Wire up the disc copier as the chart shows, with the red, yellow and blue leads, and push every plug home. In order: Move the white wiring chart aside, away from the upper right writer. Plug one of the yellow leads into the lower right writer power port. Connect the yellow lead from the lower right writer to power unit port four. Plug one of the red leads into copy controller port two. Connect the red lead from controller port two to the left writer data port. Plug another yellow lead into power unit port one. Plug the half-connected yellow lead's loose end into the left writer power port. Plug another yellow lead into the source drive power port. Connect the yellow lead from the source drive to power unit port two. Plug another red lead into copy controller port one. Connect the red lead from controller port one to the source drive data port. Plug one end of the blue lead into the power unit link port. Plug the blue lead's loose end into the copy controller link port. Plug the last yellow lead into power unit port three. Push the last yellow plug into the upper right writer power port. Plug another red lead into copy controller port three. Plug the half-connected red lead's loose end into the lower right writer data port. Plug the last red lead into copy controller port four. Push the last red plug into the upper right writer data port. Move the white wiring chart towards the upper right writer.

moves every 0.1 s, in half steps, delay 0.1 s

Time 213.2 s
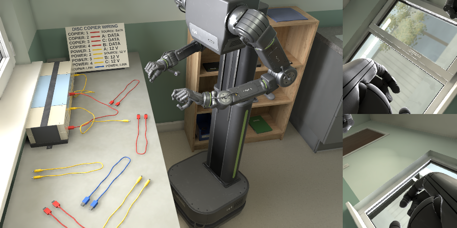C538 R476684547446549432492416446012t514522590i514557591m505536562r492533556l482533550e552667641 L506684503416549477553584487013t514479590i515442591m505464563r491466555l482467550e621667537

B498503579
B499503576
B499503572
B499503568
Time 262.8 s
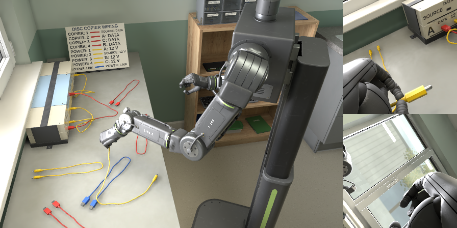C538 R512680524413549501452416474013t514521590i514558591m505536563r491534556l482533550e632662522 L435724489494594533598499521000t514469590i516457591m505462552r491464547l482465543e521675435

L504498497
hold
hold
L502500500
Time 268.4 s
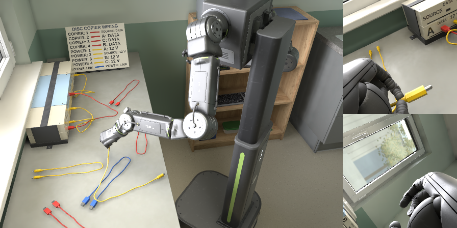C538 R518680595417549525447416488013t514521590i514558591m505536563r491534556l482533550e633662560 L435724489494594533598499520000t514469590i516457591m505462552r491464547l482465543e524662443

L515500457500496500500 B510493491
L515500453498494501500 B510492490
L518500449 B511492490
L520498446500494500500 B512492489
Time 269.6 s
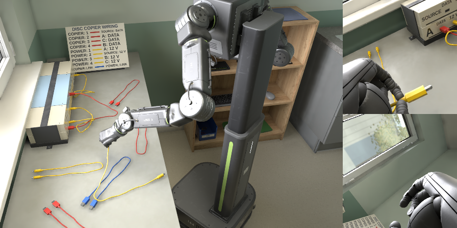C538 R520680619420549533446416494013t514521590i514558591m505536563r491534556l482533550e630662572 L434724490494594533598499520000t514469590i516457591m505462552r491464547l482465543e521649453

L520498444 B512491488
L518500445500496500500 B512492489
L516500447500494500500 B511492490
L516500451 B510493491
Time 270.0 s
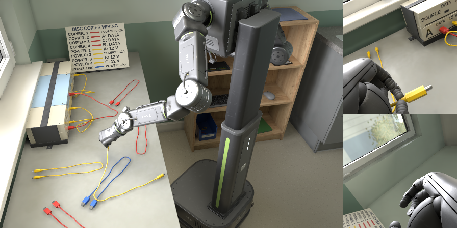C538 R521680627421549536446416495013t514521590i514558591m505536563r491534556l482533550e630663576 L434724490494594533598499520000t514469590i516457591m505462552r491464547l482465543e518642457

L517498456498496501500 B509493491
L514498460498496501500 B509494492
L513498465 B507495493
L510500472500496500500 B506496494
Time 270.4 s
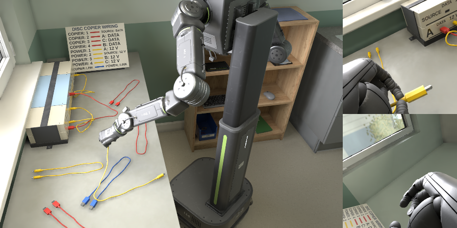C538 R522680633422549538446416497013t514521590i514558591m505536563r491534556l482533550e630663579 L434724490494594533598500520000t514469590i516457591m505462552r491464547l482465543e516638461

L507500475 B505496495
L506500481 B504497497
L505498489 B502498498
L504498495
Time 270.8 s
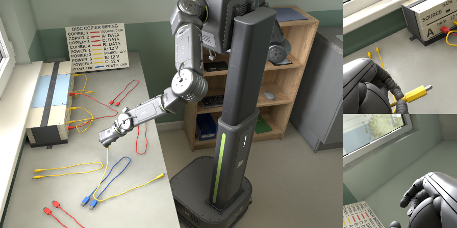C538 R522680636422549539446416498013t514521590i514558591m505536563r491534556l482533550e629663581 L434724489494594533598499520000t514469590i516457591m505462552r491464547l482465543e515636463

hold
hold
hold
hold
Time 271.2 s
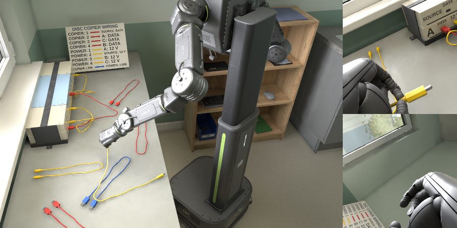C538 R523680636422549539446416498013t514521590i514558591m505536563r491534556l482533550e630663581 L434724489494594533598499520000t514469590i516457591m505462552r491464547l482465543e515635463

hold
E512500
E538500
E572500
E602500
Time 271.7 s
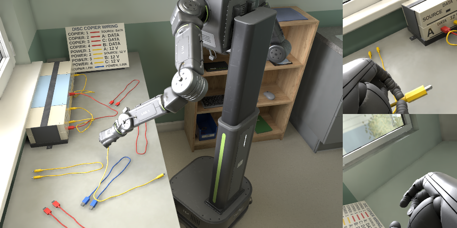C538 R523680636422549539446416498013t514521590i514558591m505536563r491534556l482533550e630663581 L434724489494594533598499520000t514469590i516457591m505462552r491464547l482465543e515635463

E620500
E622500
E606500
E575500
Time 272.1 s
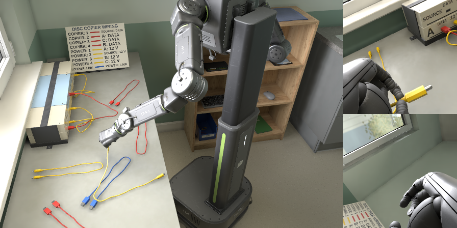C538 R523680636422549539446416498013t514521590i514558591m505536563r491534556l482533550e630663581 L434724489494594533598499520000t514469590i516457591m505462552r491464547l482465543e515635463

hold
hold
hold
hold
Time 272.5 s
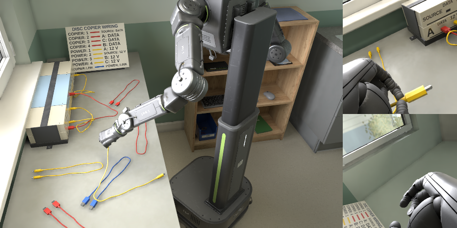C538 R523680636422549539446416498013t514521590i514558591m505536563r491534556l482533550e630663581 L434724489494594533598499520000t514469590i516457591m505462552r491464547l482465543e515635463

hold
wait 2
B503497496
B511488484
B518479472
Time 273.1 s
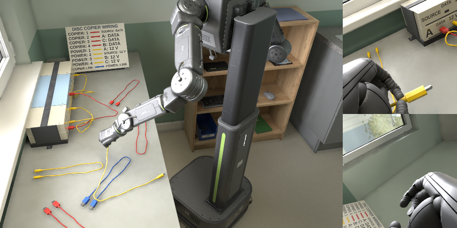C538 R523680637423549540446416498013t514521590i514558591m505536563r491534556l482533550e630663582 L433724491494594533598499519000t514469590i516457591m505462552r491464547l482465543e514635464

B520477469
B515484478
hold
hold
